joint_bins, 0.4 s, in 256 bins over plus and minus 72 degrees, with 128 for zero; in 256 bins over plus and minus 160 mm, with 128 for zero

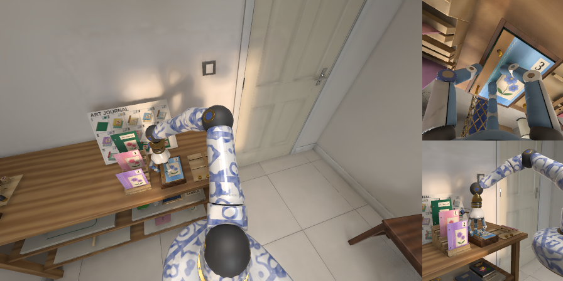R joints -137 -60 -126 94 -55 55 144, 566 -54 876, 2 3 -100, -40 -92 -4, 37, tips 0 -30 146, 21 12 146, -22 12 146. Torso joints 573. Base. Camera 3 98 1601, 55 -46 -70, -65 -76 0

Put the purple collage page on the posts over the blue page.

132 131 132 132 128 126 125 63 128 131 128 128 127 128 129 128 128 128 128 128 128
